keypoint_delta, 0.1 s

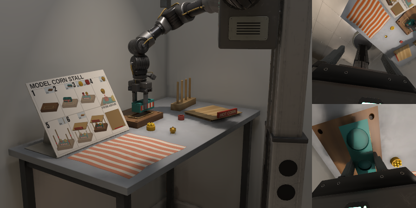R -78 440 1790, 0 100 0, 83 0 -56, 50. L 33 -26 1328, 0 100 0, 15 0 99, 110. Base. Camera 519, 0 23 97, 100 0 0

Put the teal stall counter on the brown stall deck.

R496502493510499493492499506 L500500500
